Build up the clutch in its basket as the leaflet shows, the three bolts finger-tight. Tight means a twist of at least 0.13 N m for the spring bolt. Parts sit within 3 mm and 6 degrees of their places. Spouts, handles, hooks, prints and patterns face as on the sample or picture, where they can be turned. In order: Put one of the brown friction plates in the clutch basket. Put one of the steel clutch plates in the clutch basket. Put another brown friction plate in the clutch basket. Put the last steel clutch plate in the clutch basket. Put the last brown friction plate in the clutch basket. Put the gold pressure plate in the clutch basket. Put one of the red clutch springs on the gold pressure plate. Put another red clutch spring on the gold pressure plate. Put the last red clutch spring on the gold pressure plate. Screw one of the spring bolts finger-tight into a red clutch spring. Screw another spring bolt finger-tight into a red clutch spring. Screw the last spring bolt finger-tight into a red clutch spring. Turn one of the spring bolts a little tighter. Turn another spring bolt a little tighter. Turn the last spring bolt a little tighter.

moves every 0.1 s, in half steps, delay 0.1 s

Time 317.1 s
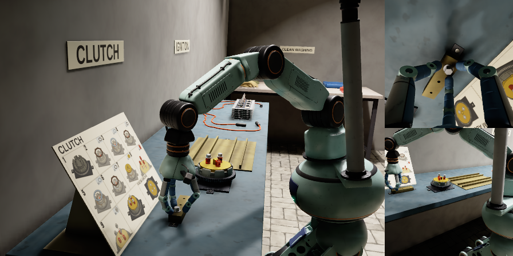C514 R494609482499600500402499521029t500477647i520511647m481512647e555518535

Rt500505500i496498500m505496500
Rt500505500i496498500m505497500
Rt500505500i496498500m505497500
Rt500505500i496497500m505497499
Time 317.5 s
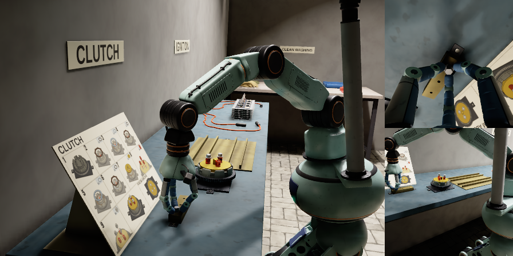C514 R494609482499600500402499521016t500484647i515509647m487508647e555518535

Rt500500499i495497500
Rt500503498i496498498m504497497
Rt500506497i493496496m508495496
Rm507496496
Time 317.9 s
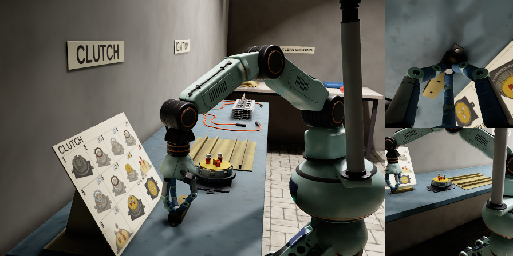C514 R494609481499600500402499521011t500486647i513507648m489506647e555518535

Rt500507497i493496496m508496496
R500498500i493495496
R500490500
R500482500
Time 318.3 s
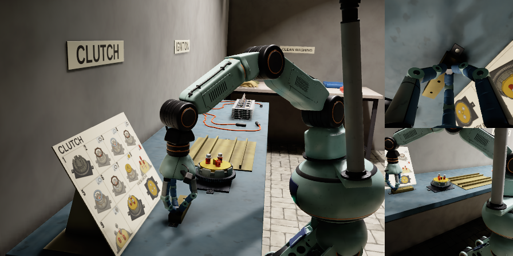C514 R494609482499600500402499521008t500487646i511507646m491506646e555517535

R500478500
R500478500
R500480500
R498484500
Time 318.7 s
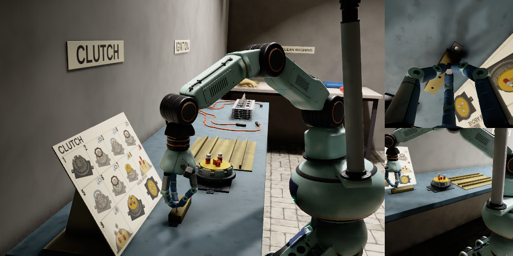C514 R494604482499600500402499521008t500487646i511507646m491506646e556516536

hold
hold
hold
R506494510500484500500
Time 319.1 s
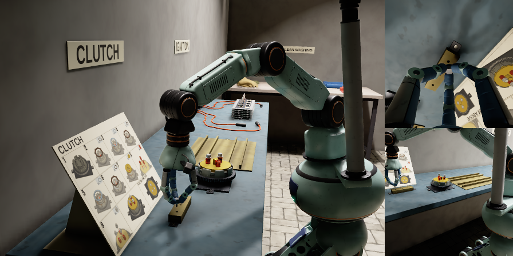C514 R494603482499600500402499521008t500487646i511507646m491506646e556515536

R511488521500468500500
R514484528500464500500i494495496m506495496
R514486526500464498500
R512486526500464498500
